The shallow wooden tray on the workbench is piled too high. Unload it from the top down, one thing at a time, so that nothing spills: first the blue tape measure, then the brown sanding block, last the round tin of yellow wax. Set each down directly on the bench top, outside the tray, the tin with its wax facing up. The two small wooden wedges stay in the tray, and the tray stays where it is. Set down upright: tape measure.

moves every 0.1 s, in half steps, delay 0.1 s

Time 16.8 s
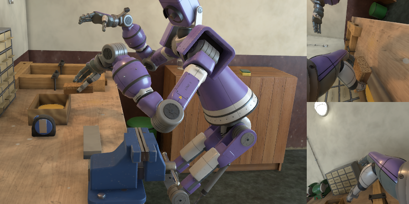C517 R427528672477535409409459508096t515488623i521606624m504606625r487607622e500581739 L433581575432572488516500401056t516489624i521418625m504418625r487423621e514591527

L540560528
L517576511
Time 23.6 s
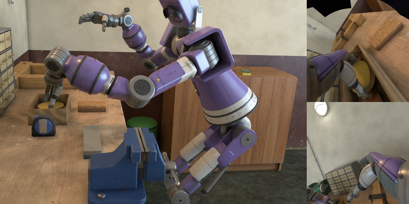C517 R427528672477535409409459508096t515488623i521606624m504606625r487607622e500581739 L407594557473596495517500401089t515511623i522406625m504407626r487412622e489574538

L502434501
L502446501
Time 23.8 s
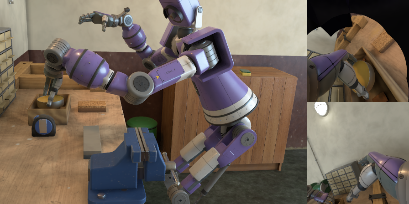C517 R427528672477535409409459508096t515488623i521606624m504606625r487607622e500581739 L407587557473596495516500401089t515510624i521406625m504406625r487412622e487570538

L500462500
L500480500
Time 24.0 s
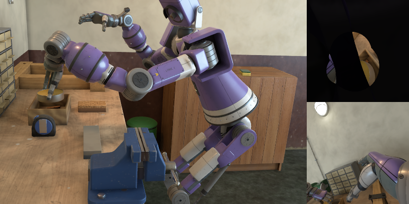C517 R427528672477535409409459508096t515488623i521606624m504606625r487607622e500581739 L407582557473596495516500401089t515510624i521406625m504406625r487412622e486567538

L499492502
hold
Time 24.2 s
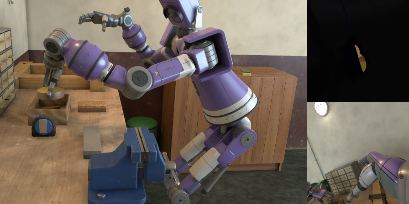C517 R427528672477535409409459508096t515488623i521606624m504606625r487607622e500581739 L407581557473596495516500401089t515510624i521406625m504406625r487412622e486566538

L500498500
hold
L508498498
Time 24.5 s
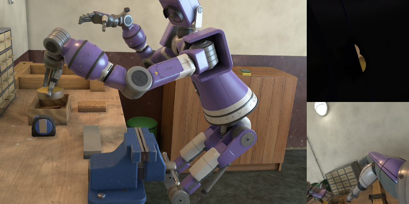C517 R427528672477535409409459508096t515488623i521606624m504606625r487607622e500581739 L407581558473596495516500401089t515510624i521406625m504406625r487412622e485566538

L521498495
L542498489
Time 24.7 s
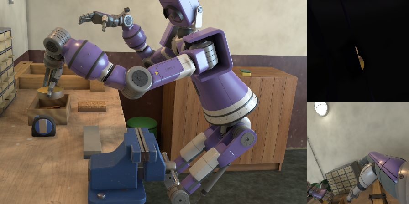C517 R427528672477535409409459508096t515488623i521606624m504606625r487607622e500581739 L408580557473596495516500401089t515510624i521406625m504406625r487412622e486566538

L568498482
L590498475
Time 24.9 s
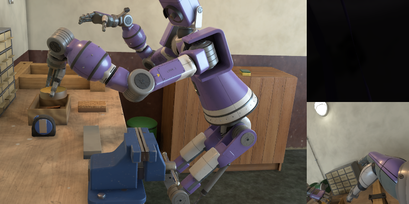C517 R427528672477535409409459508096t515488623i521606624m504606625r487607622e500581739 L412580556473596495517500401089t515510624i521406625m504406625r487412622e489568535

L603498473e579528436
L607502473e594516430
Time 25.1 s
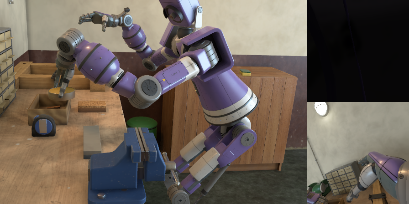C517 R427528672477535409409459508096t515488623i521606624m504606625r487607622e500581739 L421580554472596495517500401089t515510624i521406625m504406625r487412622e495573530

L610508472e599514437
L591530478
